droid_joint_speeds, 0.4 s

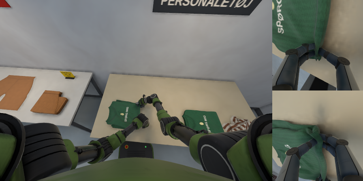R joints -7 18 44 66 -67 69, 525 -32 832, 3 33 -94, -7 -94 -33, 0, tips 0 -8 142, 12 9 145, -12 9 145. L joints -49 0 74 12 -63 130, 316 -23 821, 4 41 -91, -8 -91 -41, 3, tips 0 8 141, 12 -11 144, -12 -11 145. Torso joints 817. Base. Head 0 57. Camera 102 -1 1810, 54 0 -84, 0 -100 0

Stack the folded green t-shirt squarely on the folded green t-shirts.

[0.00, 0.00, 0.00, 0.00, 0.00, 0.00, 1.00, 0.000, 0.000, 0.000, 0.000, 0.000, 0.000, 0.000, 0.000, 0.000, 0.01, -0.01, 0.02, 0.00, -0.01, -0.01, 1.00, 0.000, 0.000, 0.000, 0.000, 0.000, 0.000, 0.000, 0.000, 0.000, 0.000, 0.000, 0.000, 0.000, 0.00, 0.00]
